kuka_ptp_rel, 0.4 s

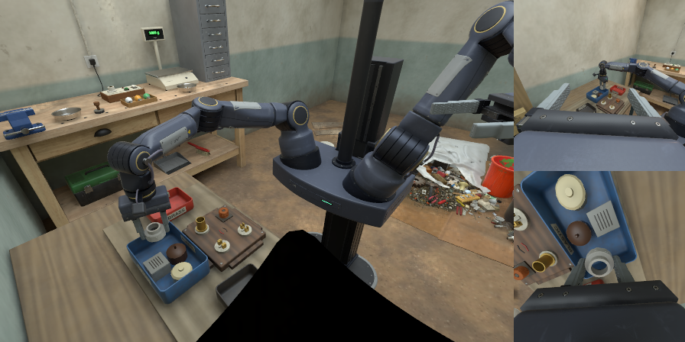R joints 11 73 57 40 108 -91 -47, 666 -172 93, -1 0 -100, 94 -34 -1, 50. L joints 5 -22 -42 109 56 91 69, 304 327 433, 63 -77 -7, -77 -63 -7, 110. Torso joints 508. Base. Camera 816 380 591, -59 -60 -54, -71 71 -2

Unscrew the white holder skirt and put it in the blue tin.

R: PTP_REL {A1 1.13, A2 2.03, A3 -0.68, A4 0.98, A5 -0.82, A6 2.49, A7 -0.71}
R: GRIP(40.5)
L: PTP_REL {A1 -0.03, A2 0.09, A3 0.00, A4 -0.04, A5 0.04, A6 -0.03, A7 0.00}
